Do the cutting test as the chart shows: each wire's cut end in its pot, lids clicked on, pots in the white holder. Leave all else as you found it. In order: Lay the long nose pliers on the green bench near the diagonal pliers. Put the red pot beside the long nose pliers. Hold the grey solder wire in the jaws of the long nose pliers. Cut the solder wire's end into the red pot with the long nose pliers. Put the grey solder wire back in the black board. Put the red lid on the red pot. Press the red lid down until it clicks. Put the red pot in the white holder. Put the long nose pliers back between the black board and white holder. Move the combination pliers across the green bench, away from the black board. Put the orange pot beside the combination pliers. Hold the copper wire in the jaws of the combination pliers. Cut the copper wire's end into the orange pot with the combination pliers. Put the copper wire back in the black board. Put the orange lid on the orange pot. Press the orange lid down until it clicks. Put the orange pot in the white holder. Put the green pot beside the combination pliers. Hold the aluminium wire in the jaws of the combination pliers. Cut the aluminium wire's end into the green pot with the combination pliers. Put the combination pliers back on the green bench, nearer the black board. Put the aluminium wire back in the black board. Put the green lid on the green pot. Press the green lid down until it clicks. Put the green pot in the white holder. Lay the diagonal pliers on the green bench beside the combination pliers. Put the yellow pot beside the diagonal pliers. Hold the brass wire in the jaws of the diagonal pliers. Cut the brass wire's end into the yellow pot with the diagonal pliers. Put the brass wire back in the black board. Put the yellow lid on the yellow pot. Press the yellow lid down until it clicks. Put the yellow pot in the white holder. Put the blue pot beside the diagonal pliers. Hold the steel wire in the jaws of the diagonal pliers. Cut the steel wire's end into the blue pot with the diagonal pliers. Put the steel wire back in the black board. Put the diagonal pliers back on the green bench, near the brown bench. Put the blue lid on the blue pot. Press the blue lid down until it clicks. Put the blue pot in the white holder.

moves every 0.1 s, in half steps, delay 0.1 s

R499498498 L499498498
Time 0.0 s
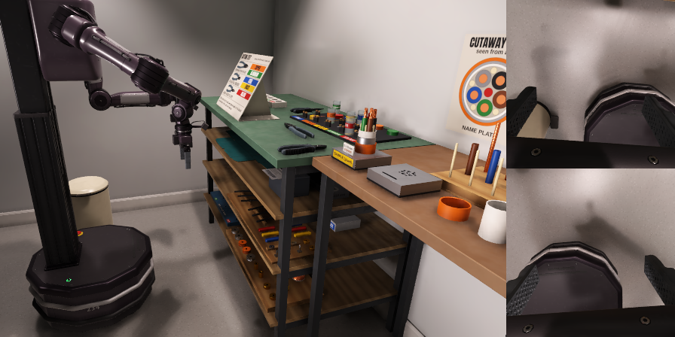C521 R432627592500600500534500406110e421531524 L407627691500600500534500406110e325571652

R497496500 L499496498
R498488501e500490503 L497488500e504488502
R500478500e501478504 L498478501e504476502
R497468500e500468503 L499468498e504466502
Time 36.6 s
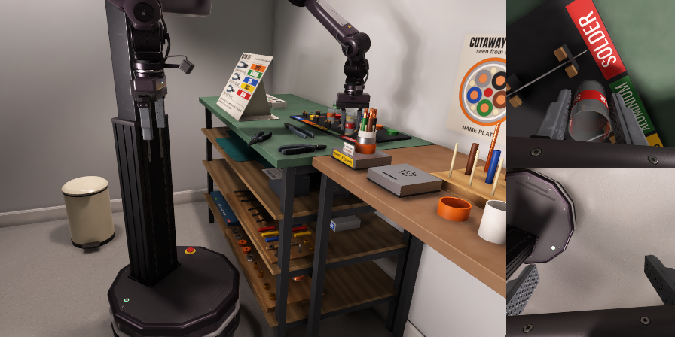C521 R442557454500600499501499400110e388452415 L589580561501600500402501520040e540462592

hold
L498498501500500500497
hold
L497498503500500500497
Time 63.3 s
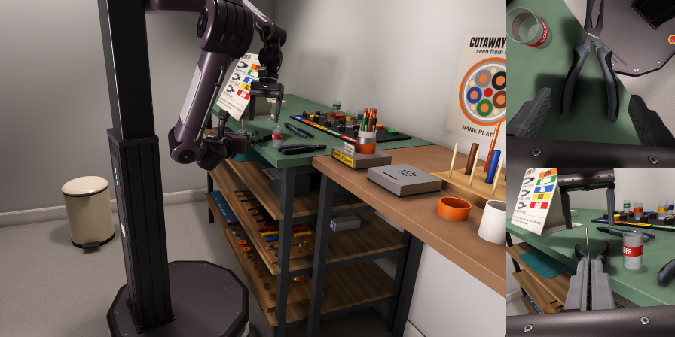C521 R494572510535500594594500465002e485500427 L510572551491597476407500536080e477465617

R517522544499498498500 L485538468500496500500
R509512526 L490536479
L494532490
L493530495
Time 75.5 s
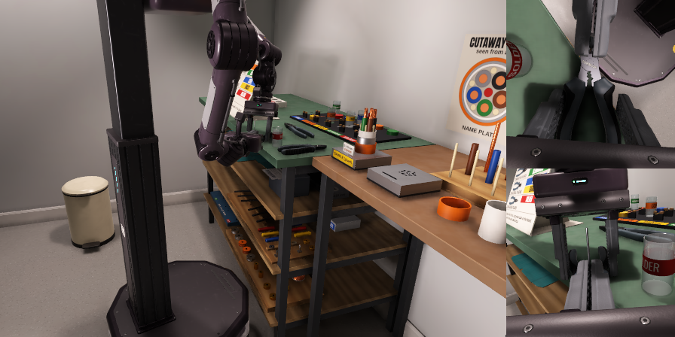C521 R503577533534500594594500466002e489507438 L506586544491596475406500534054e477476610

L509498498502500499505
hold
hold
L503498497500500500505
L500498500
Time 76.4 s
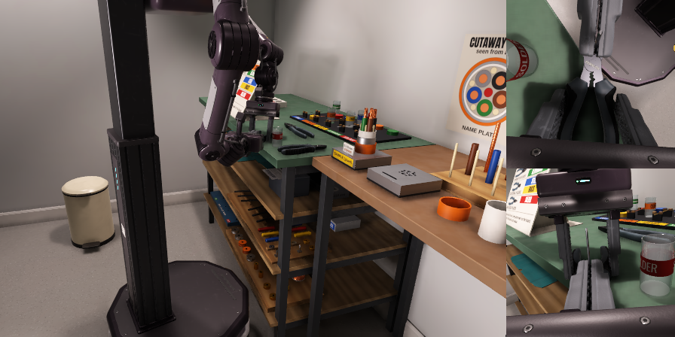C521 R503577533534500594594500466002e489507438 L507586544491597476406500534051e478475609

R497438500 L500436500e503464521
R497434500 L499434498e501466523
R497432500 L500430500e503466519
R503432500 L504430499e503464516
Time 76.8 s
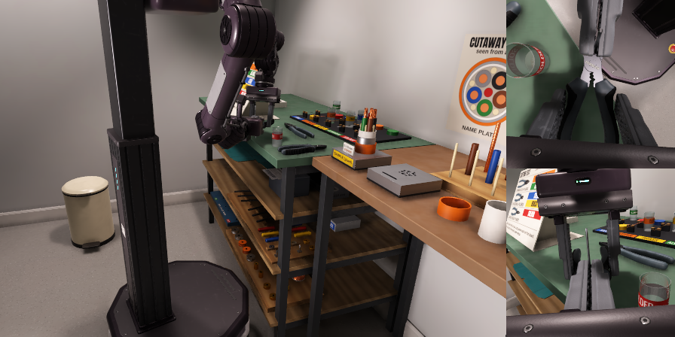C521 R503563533534501594594500466002e496500430 L507572543491597476406500534051e478468614

R519440497 L519440497e510464505
R534450494 L537450494
R550468491 L553468491
R559486489 L562486489
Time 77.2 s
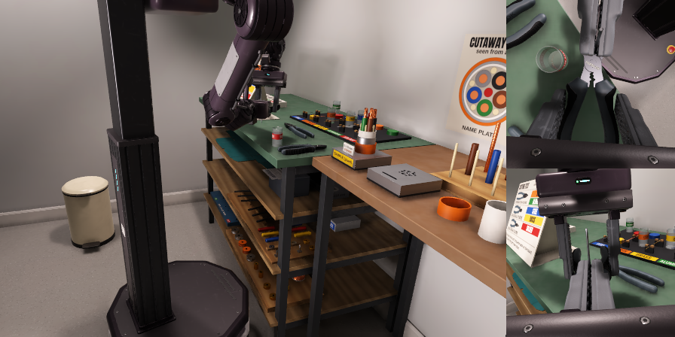C521 R509551532534501594594500466002e503492424 L513560543491597475406500534051e480461615

R562496489 L562496489
R553498491 L555496490500500497505
R529498494 L530496495
L506498498
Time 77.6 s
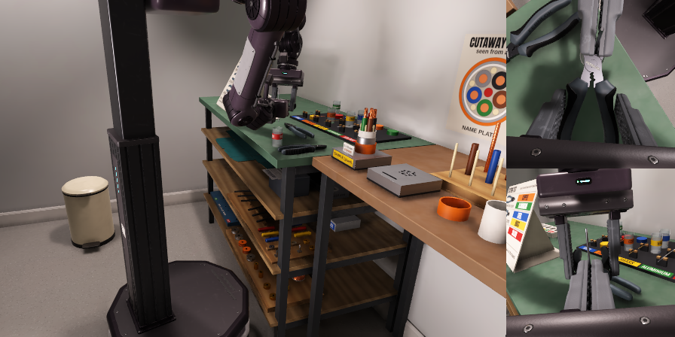C521 R522550530534500594594500466002e508488423 L526559540491597476406500534050e486460607

R496498501 L496498501
L494498502500498500500
hold
L500498500
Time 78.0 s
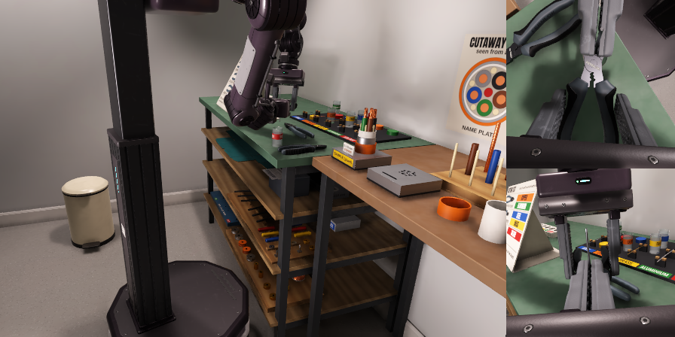C521 R522550530534500594594500466002e508487422 L526559540492597475406500534050e486460606

hold
hold
hold
hold
hold
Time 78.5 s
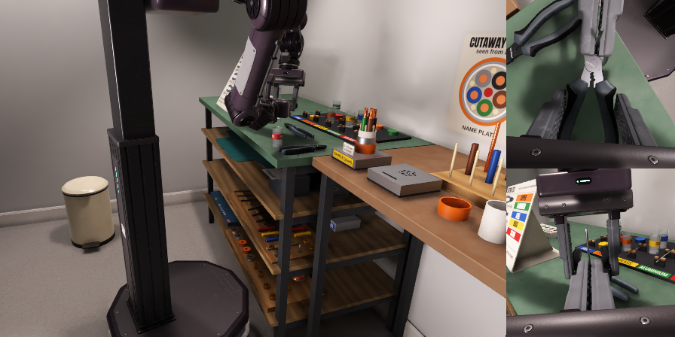C521 R523550530534500594594500466002e508487422 L526559540491597476406500534050e486460606

R496498501
R494498502
hold
hold
hold
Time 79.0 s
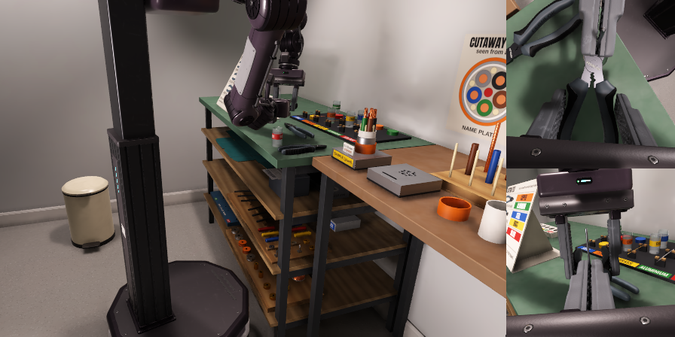C521 R522550530534500594594500466002e508487422 L526559540491597476406500534050e486460606

R491522502e499516514 L494520502
R489542502 L491542502
R491546502 L491548502
R493540501 L496538501
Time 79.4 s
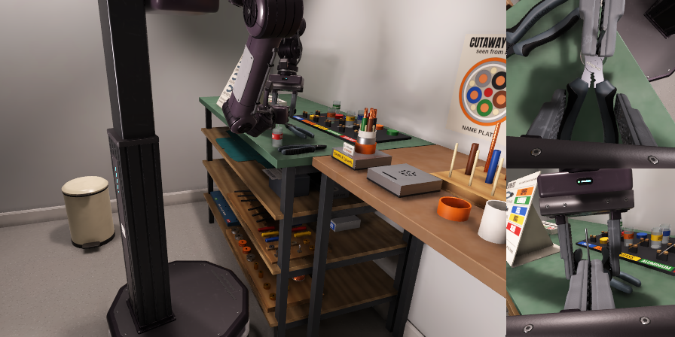C521 R522556530534500594594500466002e507491425 L525565540491597475406500534050e486462605

R496524501 L497522500
hold
hold
R496498501
L498496501499500498490
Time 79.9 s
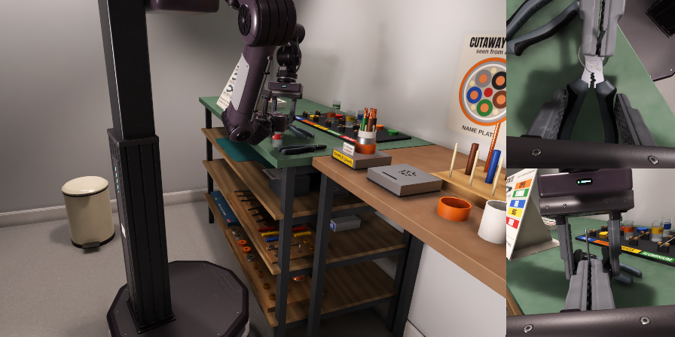C521 R521561530534500594594500466002e505494427 L525569540491597476406500534050e486466603

hold
hold
hold
L497498500500498500490
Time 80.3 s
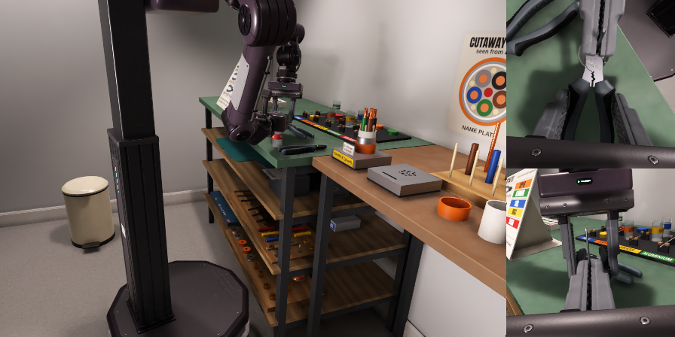C521 R521560530534500594594500466002e505494427 L525569540492597475406501534044e485465604

L497498500500498500490
L497498500500500500490
L497498500500500500490
L497498500500500500490
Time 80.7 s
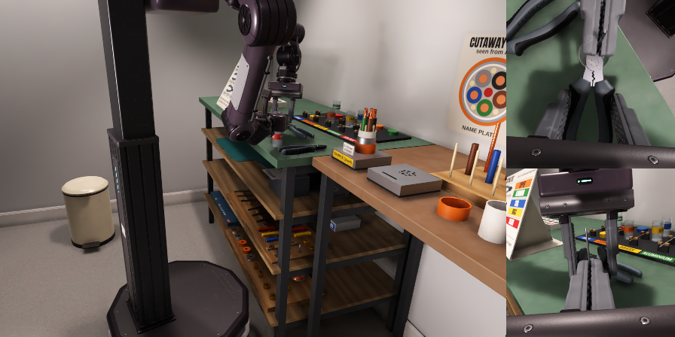C521 R521561530534500594594500466002e505494427 L525569540492597475406500534042e486465604

hold
hold
R483482504 L483482504
R468470509 L467470507
R451476513 L451476513
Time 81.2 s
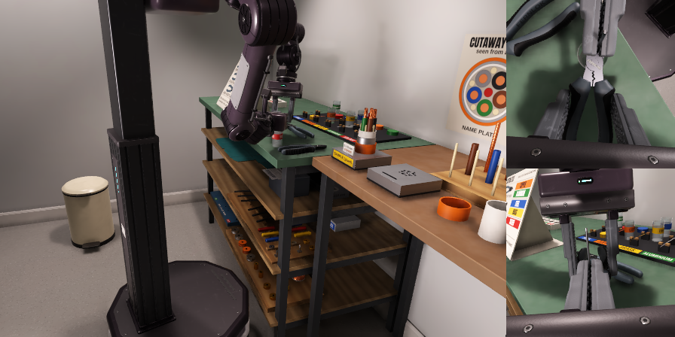C521 R520559530534500594594500466002e505494427 L524568541491597476406500534042e485465605

R439490515 L439490515
R438506517 L438506517
R444522514 L444520514
R462540509 L462540509e488516508
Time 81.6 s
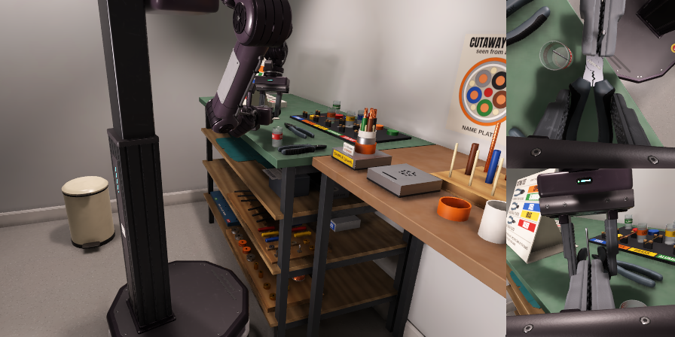C521 R508557533534500594594500466002e502495427 L512566544492597476406500534042e480464614

R480554504 L481554503
R494562502 L494560502
R497562500 L497560500
R497552500 L497552500
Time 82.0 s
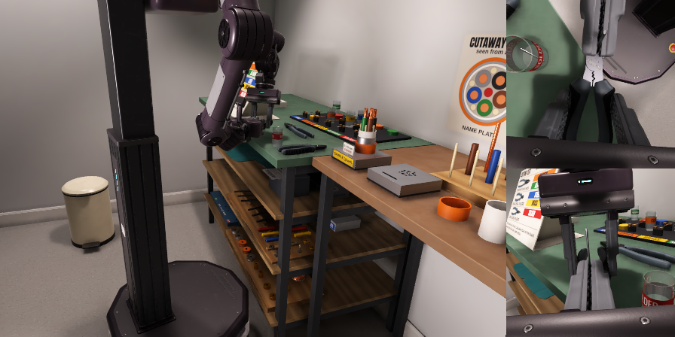C521 R503568535534500594594500466002e495503433 L507577545491597475406500534042e478470613

R496540501 L496538501
R497520503 L497518503
L498504501
hold
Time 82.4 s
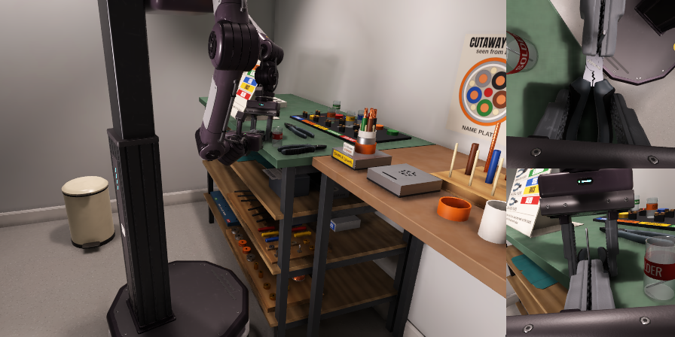C521 R503577535534500594594500466002e489507439 L507586545491597476406500534042e477475610

hold
R497500500
L497500500499500498533
hold
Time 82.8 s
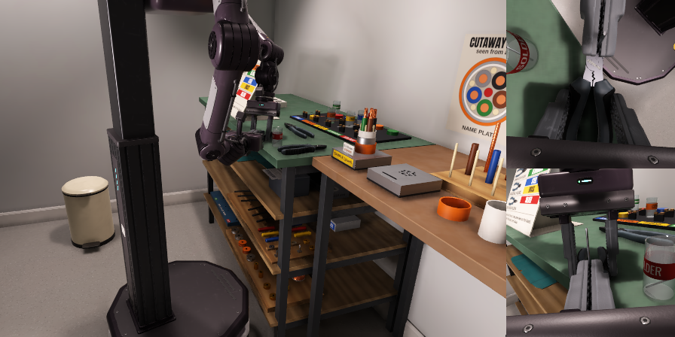C521 R503577535534500594594500466002e489507439 L507586545491597476406500534042e478475610

hold
hold
hold
hold
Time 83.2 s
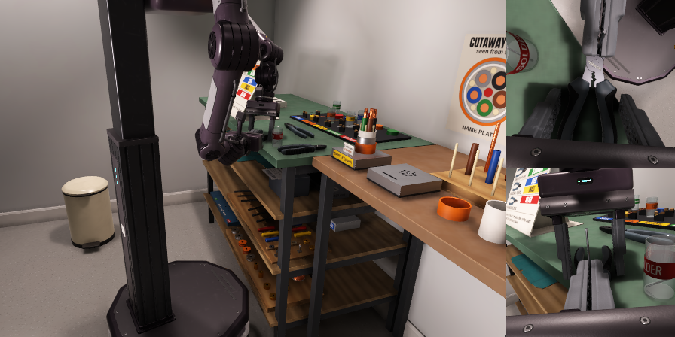C521 R503577535534500594594500466002e489507439 L507586545492597475406501534067e477475610

hold
hold
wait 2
R496470493e523486483
R491442481 L498494501
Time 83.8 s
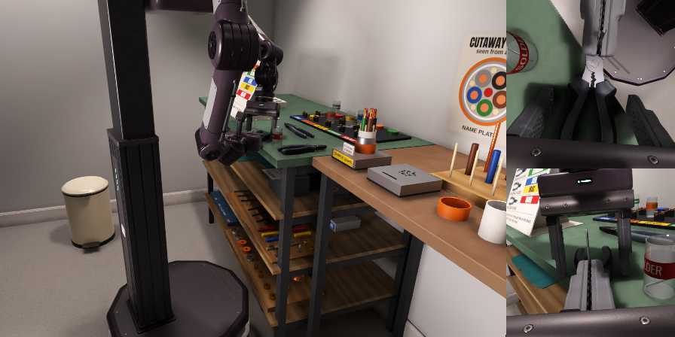C521 R503576535534500594594500466002e489507439 L507586545492597475406501534075e477475610

R488432468 L500476503
R484434463 L501456507
R488458476 L502438511
L502428514
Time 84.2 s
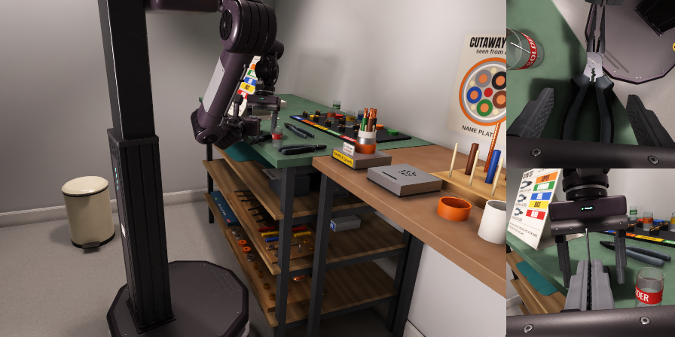C521 R501563528534501594594500466002e496498428 L508579546492597475406501534075e477472613

L500430513e501454526
L502438511
L500462506
hold
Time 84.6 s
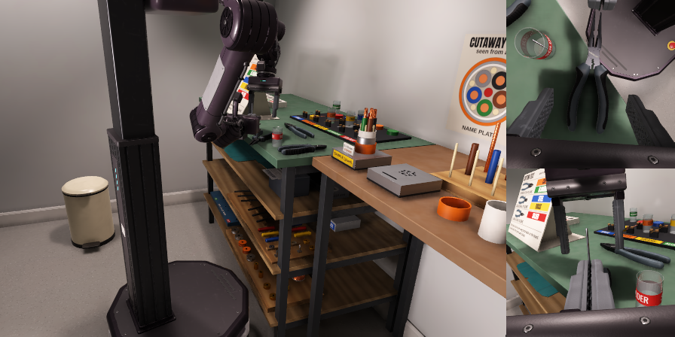C521 R501562528534500594594500466002e497498427 L509565549492597475406501534075e477463618

hold
R497498500
hold
hold
R497470500
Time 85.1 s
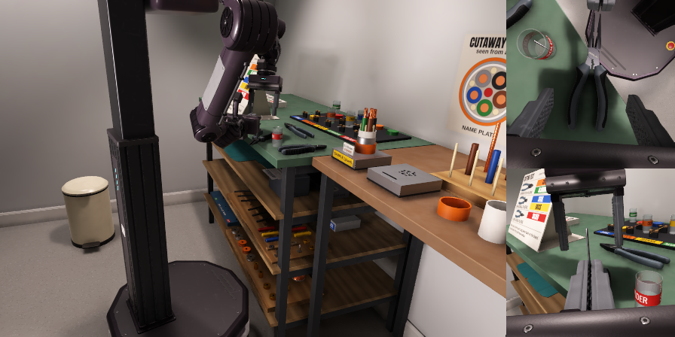C521 R501562528534500594594500466002e497497427 L509565548492597475406501534075e477462619

R497436500
R497416500
R498408501
R497416503
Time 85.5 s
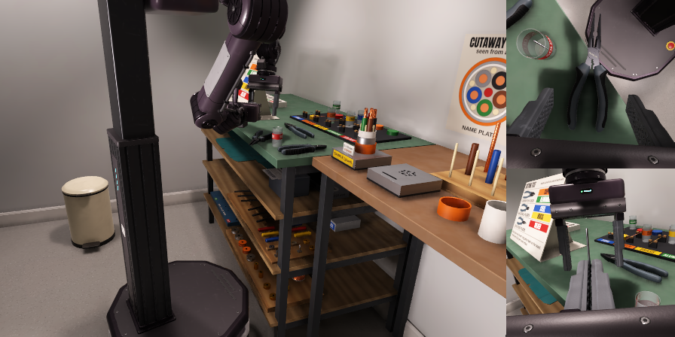C521 R501550527534500594594500466002e501491422 L509565548492597475406501534075e477462619

R496434501
R497462500
hold
hold
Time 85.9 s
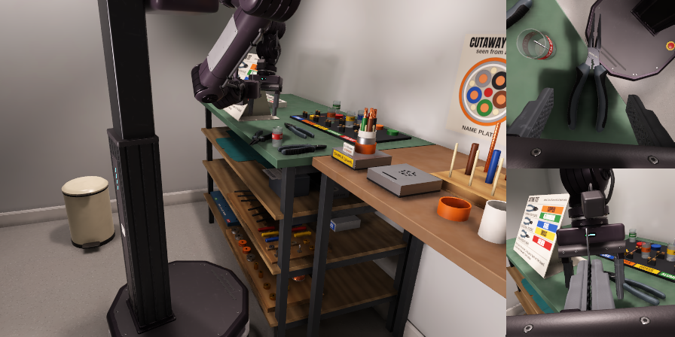C521 R501536527534501594594500466002e506483417 L509565548492597475406501534075e477462619

hold
hold
hold
B501501504
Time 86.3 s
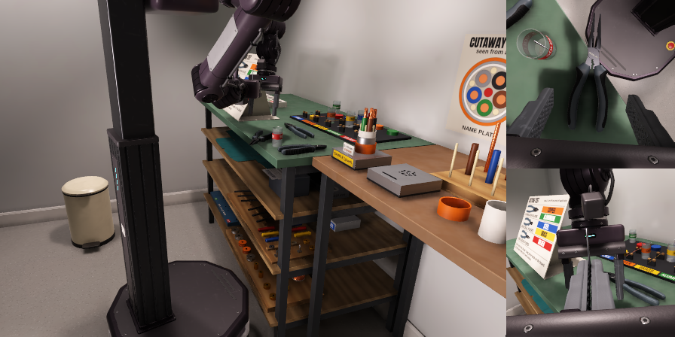C521 R501536527534500594594500466002e506483417 L509565548492597475406501534075e477462619

B502504515
R497498503 B504507531
R497498505500500500500 B505511546
B507514557
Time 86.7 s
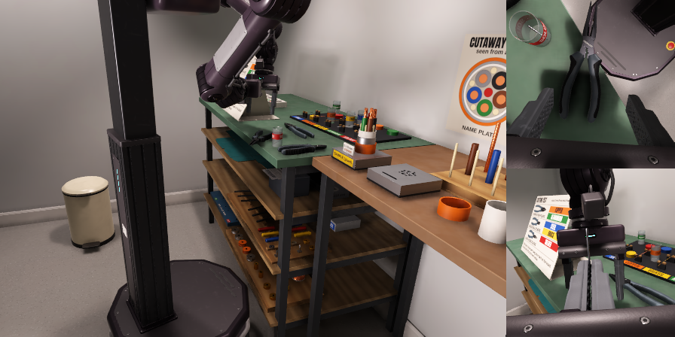C521 R500536534528500596596500472002e510483423 L506565555493597475404501528075e472462622

B508515564
B508516567
B507516566
R496500495 B507515561
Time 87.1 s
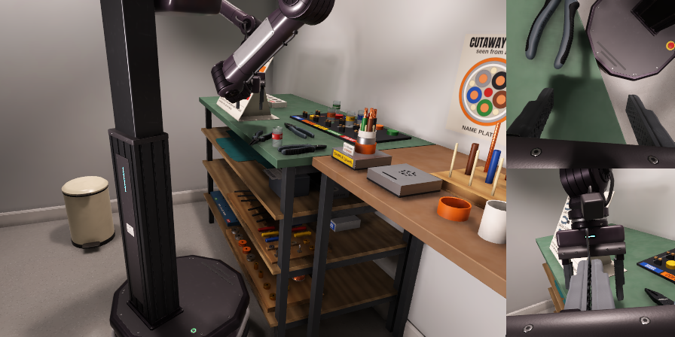C521 R494536555508500600600500492002e525483446 L496565577498596474400501508075e450462635

B506512553
B504509541
B503506526
B502503510
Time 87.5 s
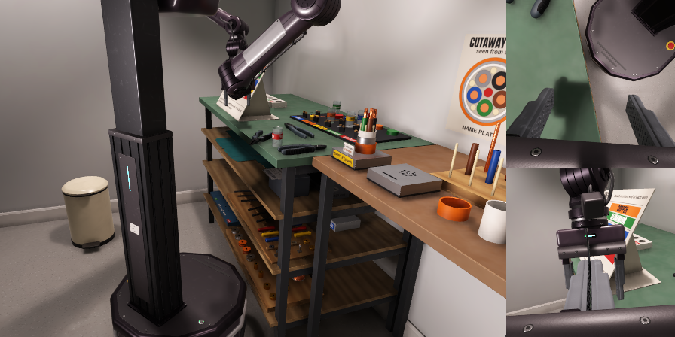C521 R486536568493500600600500507002e535483468 L485565590503596474400501493075e429462641

hold
hold
hold
hold
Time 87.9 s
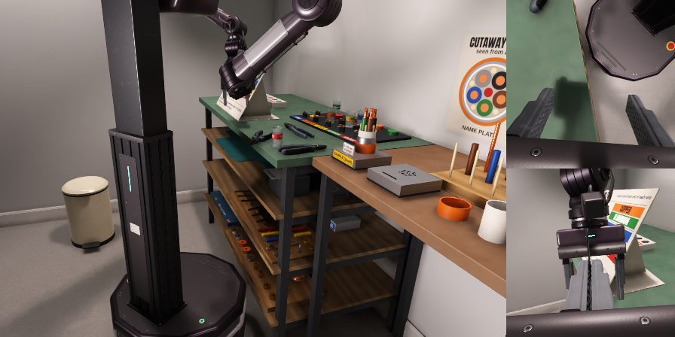C521 R486536568492500600600500508002e535483470 L485565590503597474400501493075e427462642

hold
R518506500487510500500 L484498506503484500500
R543512495476520500500 L471496509503470500500
R559516492470522499500 L459494511503464500500
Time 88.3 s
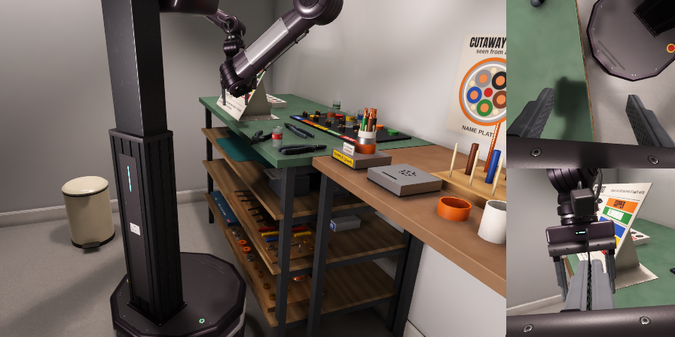C521 R489537568498507600600501502002e536482470 L483565591504597475401501485075e425462643

R569518491469522501500 L452494515506464500500
R575520489470524502500 L449494517507464502500
R577520489471524504500 L445494519504464502500
R577520489473524505500 L445496519503464503500
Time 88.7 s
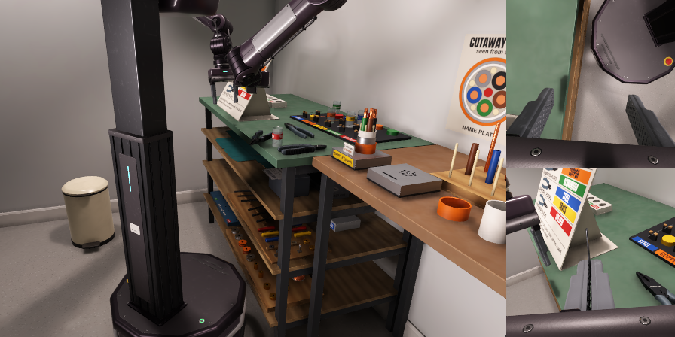C521 R505542566514529595599500485002e540474468 L473563595510598481409501458075e413463646

R576520487473524505500 L443496520503464503500e443494510
R576518487472524508500 L443494520505466503500e447490509
R575518489471522509500 L443494520505466503500
R573520487472522511500 L443494517503464503500
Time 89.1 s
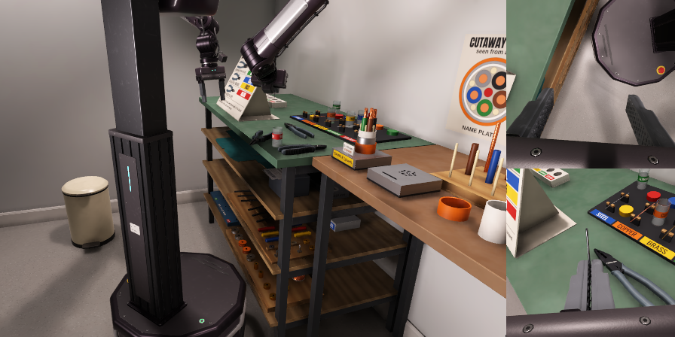C521 R523546564528549582595501467002e544466469 L461562599512598487424501435075e400462649

R573518487474524512500 L442494518503464503500
R574518484474524512500 L442494518504464505500
R572518486474522512500 L442494518504464505500
R572518486475522514500 L443494517501466504500
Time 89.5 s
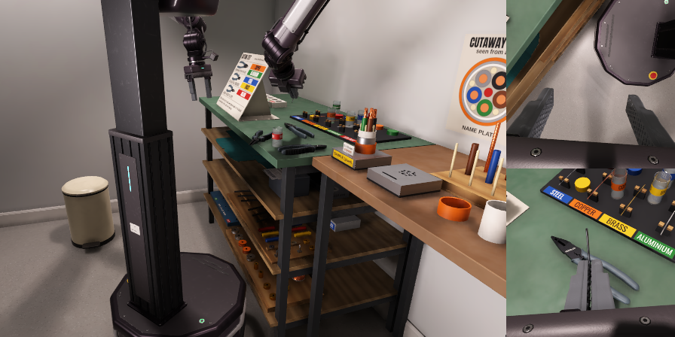C521 R540551561536568565587501451002e549455470 L448561604512599493445501416075e386461649

R574518484475522517500 L443496517501466504500e445486492
R572516483476522518500 L442496518502464506500e448486489
R569516482476524518500 L442494518502464506500e444484487
R569518482477524520500 L443494517501464504500
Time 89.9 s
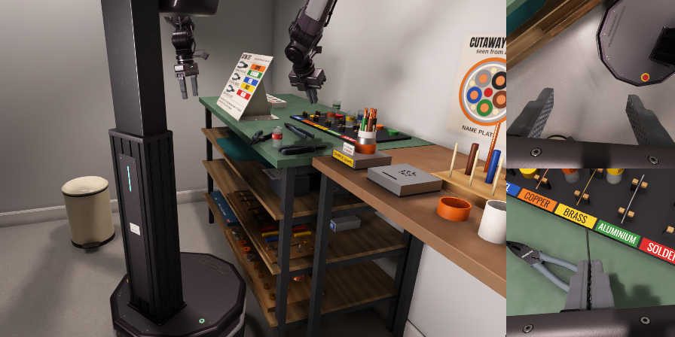C521 R557555558536582545578500437002e551446471 L436560608510599497470500405075e373459646

R568518481479524521500 L443494517501464504500
R567516482478524524500 L442494516501466504500
R567516482478522524500 L441494517500466506500
R567516482480522523500 L443494517500464506500
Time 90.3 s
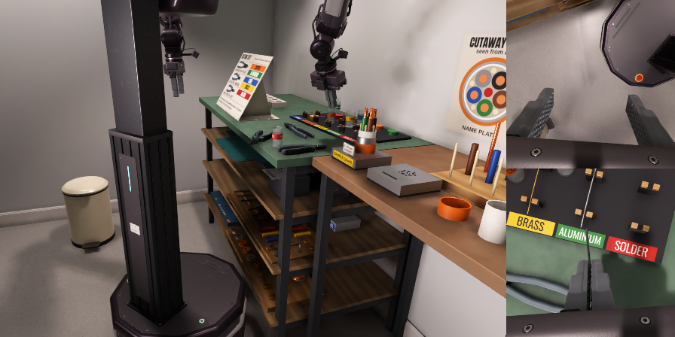C521 R573559555528593525565501424002e552450474 L423559612507600500497500400075e359455641

R565516484481524524500 L443496517500464506500
R562514483482524526500 L446496514500464506500
R556512486484522524500 L454496514500464506500
R545510488484522524500 L461496510498466504500
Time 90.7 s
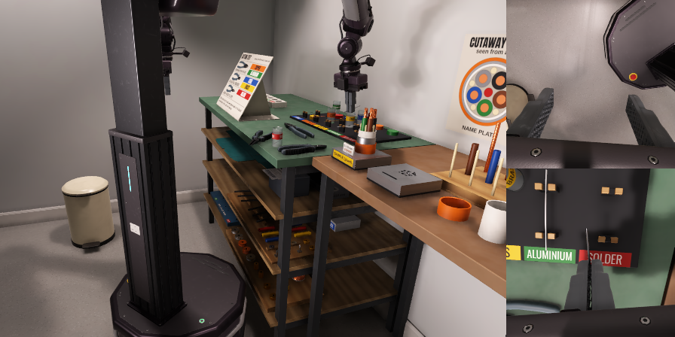C521 R588562552513599508550501413002e554462481 L412558615502600501525500403075e348451634

R531508490487522525500 L470496508498468504500
R516502494492512515500 L481498503500480503500
hold
hold
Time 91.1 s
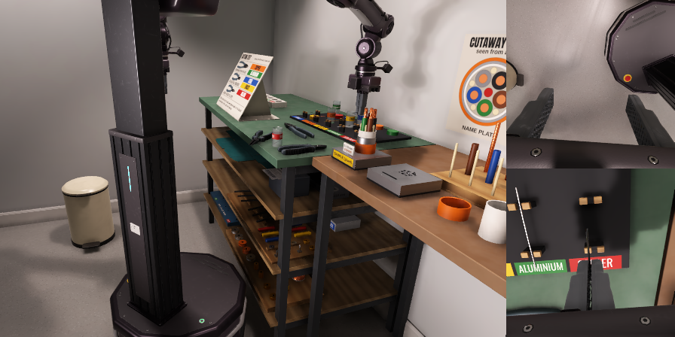C521 R594564551499600500539500408002e555470493 L407557617500600500543500410075e343449630

hold
hold
hold
R500500497
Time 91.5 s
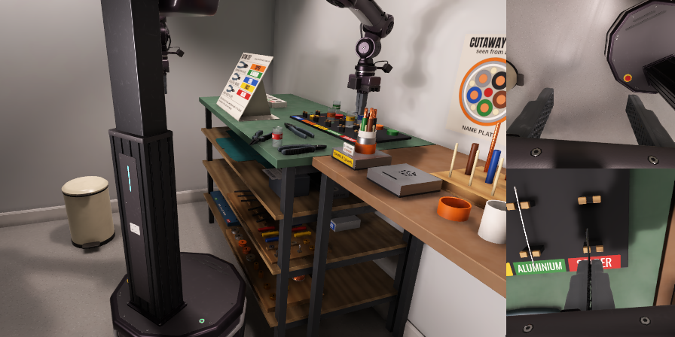C521 R594564551500600500539500408002e555470493 L407557617500600500543500410075e343449630

hold
R499498496 L499500498
hold
hold
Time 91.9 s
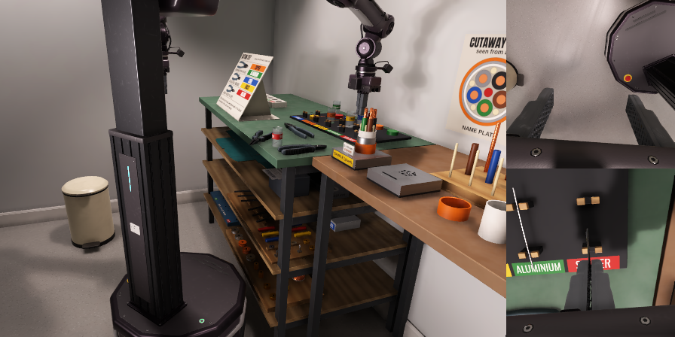C521 R594564550500600500539500408002e555470493 L407557617500600500543500409075e343449630

R511526504502502499500
R523552509
R522558507
R515552505
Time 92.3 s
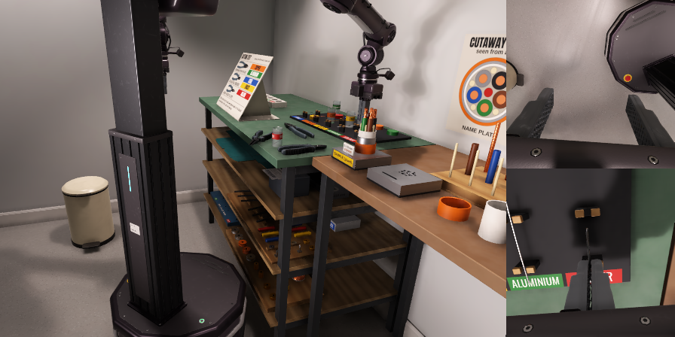C521 R597571552500600500539500408002e555473497 L407557617500600500543500409075e343449630

R507546502
R502538499
R499520498
hold
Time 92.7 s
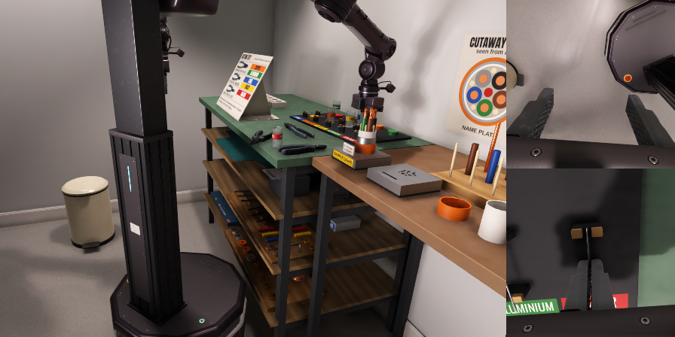C521 R599581552500600500539500408002e554478504 L407557617500600500542500409075e343449630

hold
hold
hold
R496500498500500500512
hold
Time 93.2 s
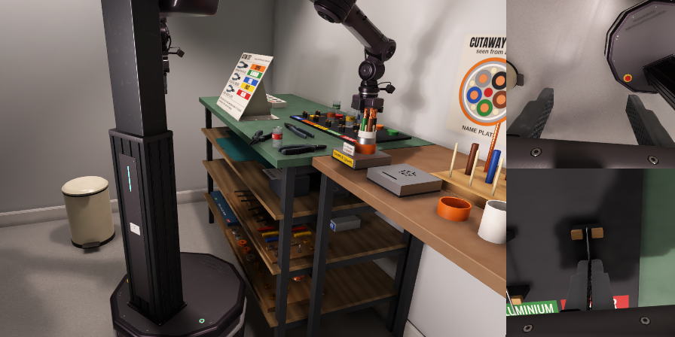C521 R599581552500600500539500408002e553478504 L407557617500600500543500409075e343449630

hold
R499498498
hold
hold
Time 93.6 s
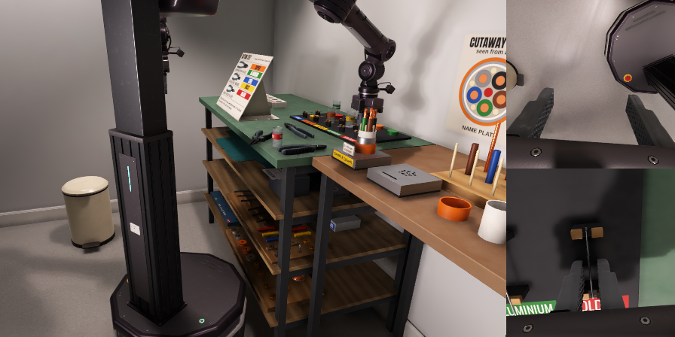C521 R599581552500600500539500408014e553479504 L407557617500600500542500409075e343449630

R497492500e504492502
R497464500
R499434498
R499416496
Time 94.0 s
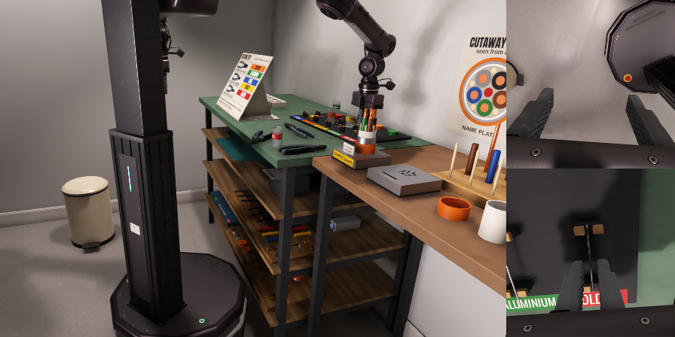C521 R599576553500600500539500408014e554476503 L407557617500600500542500409075e343450630

R497414497
R497446500
R497482500
hold
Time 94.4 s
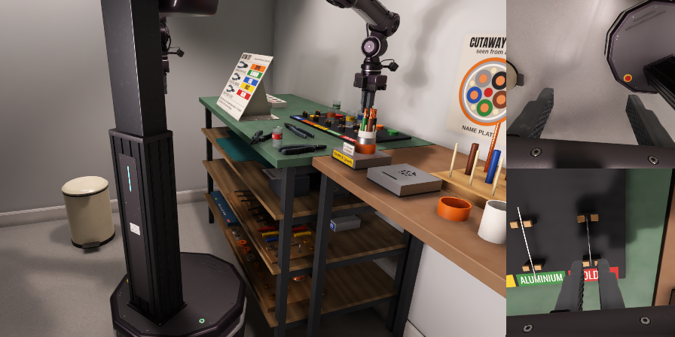C521 R599562552500600500539500408014e556470497 L407557617500600500543500409075e343449630

hold
hold
R508486485500516500540
R518474469500530500540
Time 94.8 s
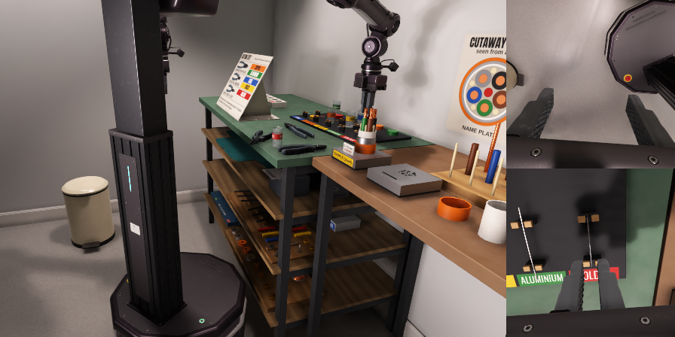C521 R600562552500600500537500407014e556470497 L407557617500600500542500409075e343450630

R526466459502534499540
R530460453500534500540
R532456449500534500540
R534456450500534500527
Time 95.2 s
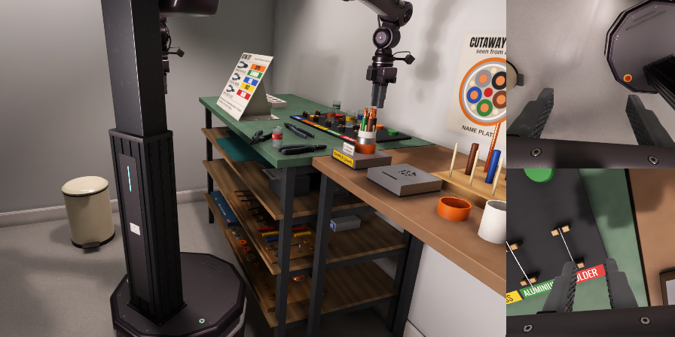C521 R606554543500600500512500401036e557466493 L407557617500600500542500409075e343449630

R532458449500534500500
R534456450500534500500
R531456450500534500500
R529460454500534500500
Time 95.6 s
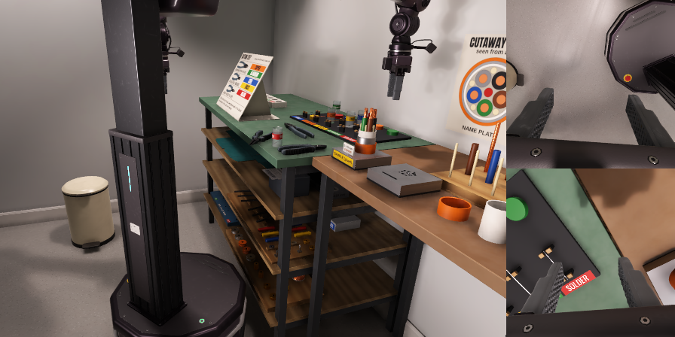C521 R614545532500600500485500401056e557462489 L407557617500600500543500409075e343450630

R524466461500534500500e506478500 L497500500
R516474470500532500500e508476503
R508484482499520498500
hold
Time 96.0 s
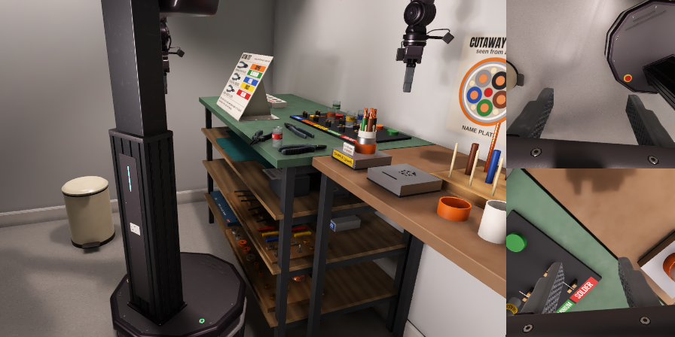C521 R620539524500600500462500408056e558457488 L407557617500600500543500409075e343449630

hold
R497498500500500500500
hold
hold
